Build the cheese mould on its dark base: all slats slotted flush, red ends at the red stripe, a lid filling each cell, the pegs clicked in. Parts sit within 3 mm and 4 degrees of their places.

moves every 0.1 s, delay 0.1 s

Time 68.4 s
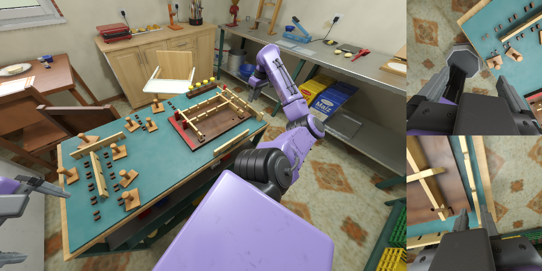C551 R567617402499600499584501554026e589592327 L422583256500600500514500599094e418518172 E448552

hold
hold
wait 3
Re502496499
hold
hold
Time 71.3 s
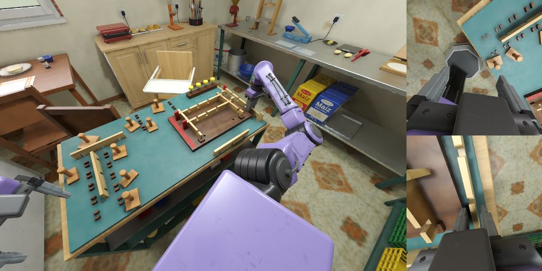C551 R567633403500600500584500554026e590598324 L422583256500600500514500599094e418518172 E448552

R500500499
hold
hold
R500500500
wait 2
R500481500
R499462500500499500500
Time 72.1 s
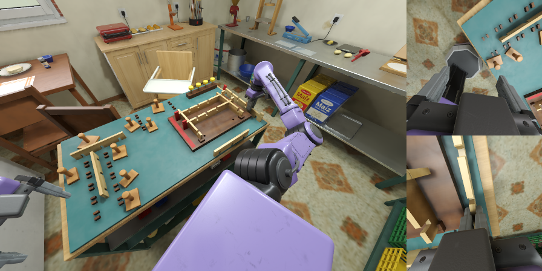C551 R567633402500600500584500554009e590598324 L422583256500600500514500599094e418518172 E448552

R496441498500495500500
R492432495500489500500
R486435491500480500500e503463508
R481445489500472500500e503466505
R477461487500467500500e504471501
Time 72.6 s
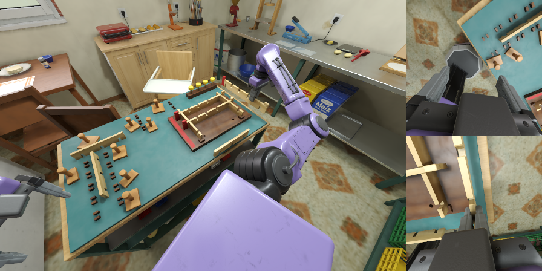C551 R565612401500600500576500564009e591586327 L422583256500600500514500599094e418518173 E448552

R475473486500465500500e503478500
R475484485500464500500e504484497
R475491484500464500500e504489496
R476496484500464500500e503493497
R476500485500464500500e502495498
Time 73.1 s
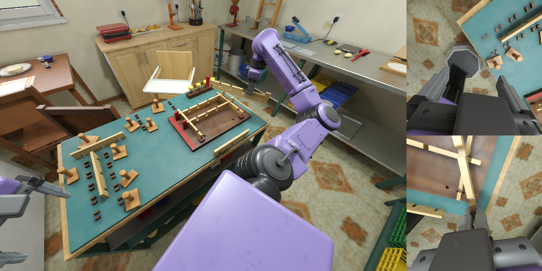C551 R556603395500600500539500592009e592580326 L422584256500600500514500599094e418518172 E448552

R476504485500464500500e500501500
R476506485500464501500
R476509485500464501500
R476511485500464501500
R476514485500464500500
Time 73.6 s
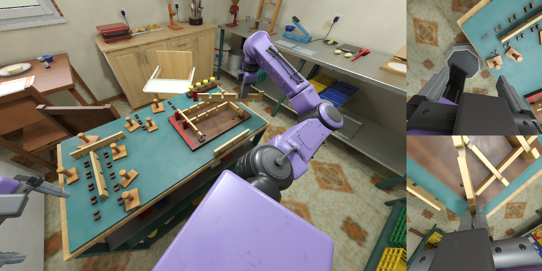C551 R547604389500600500491500600009e593581326 L422583256500600500514500599094e418518172 E448552

R476517485500464500500
R476521485499465500500
R478524486499468500500
R484519490499477501500
R491511494500487501500
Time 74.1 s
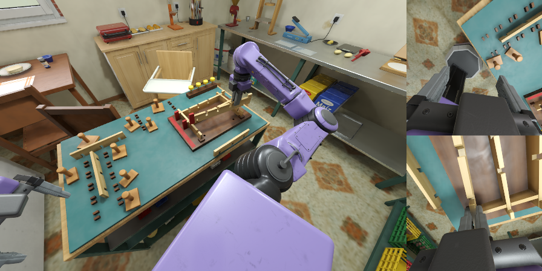C551 R538612384501600500447501585009e592585326 L422583256500600500514500599094e418518172 E448552

R496504497500494501500
hold
hold
hold
R500500500
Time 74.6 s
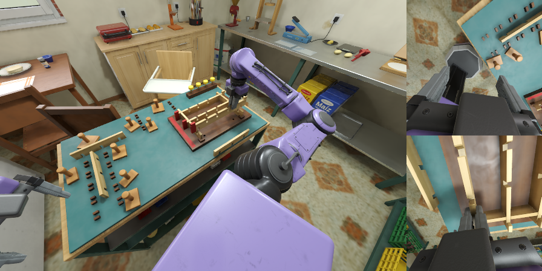C551 R537614383500600500440500580009e592586326 L422583256500600500514500599094e418518172 E448552

R500502500
R500504500
R500506501
R500506500
R500505500
R499503499
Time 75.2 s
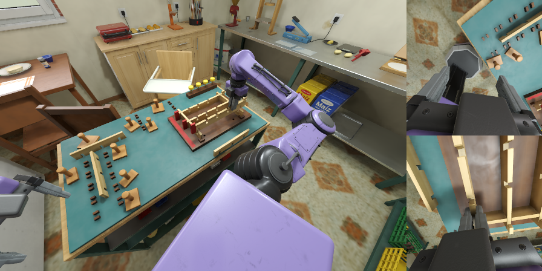C551 R537616383500600500440500580009e592587326 L422583256500600500514500599094e418518172 E448552

R499502499
R499503499
R499504500
R500506500
R500507500
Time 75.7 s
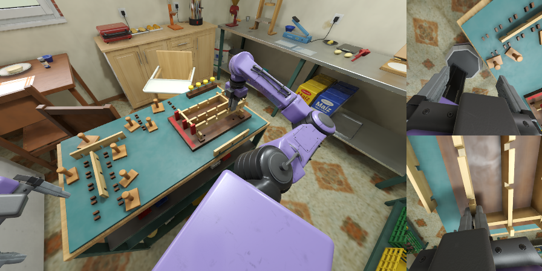C551 R536617383500600500440500580009e592587325 L422583256500600500514500599094e418518172 E448552

R500508500
R500507500
R500508500
R500507501
R499506501
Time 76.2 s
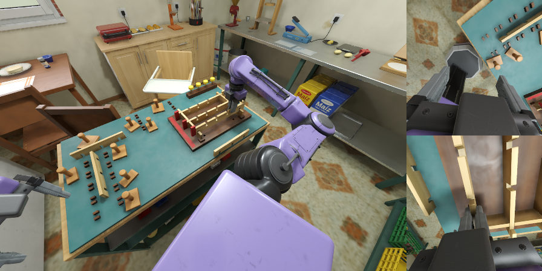C551 R536620383500600500441500580009e592588325 L422583256500600500514500599094e418518172 E448552

R500505500
R501503497
R502502497
R500501500
R499501502
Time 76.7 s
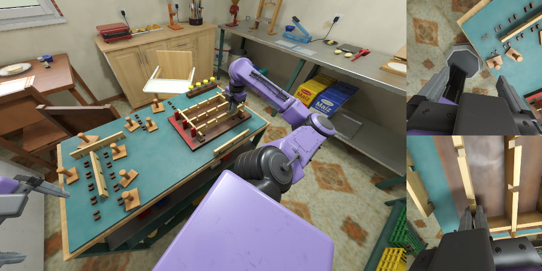C551 R537622383500600500441500580009e593589324 L422583256500600500514500599094e418518172 E448552

hold
R500501500
R500500499
hold
hold
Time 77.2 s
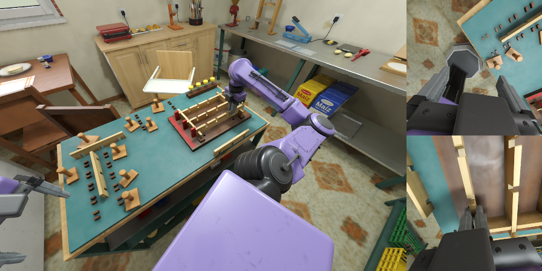C551 R537622383500600500440500580009e593589324 L422583256500600500514500599094e418518172 E448552

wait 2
R500506500
R500512500
R500515500
R500513499500500500512
R500508499
